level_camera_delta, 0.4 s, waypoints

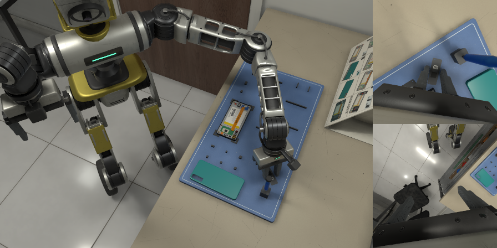R -347 677 450, 0 100 0, 92 0 40, 110. L 227 1035 485, 7 98 -20, -95 0 -32, 28. Base. Camera 1059, -3 83 55, 100 4 0

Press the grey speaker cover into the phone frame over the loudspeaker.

R500500500 L500500500500500500494 B500500500
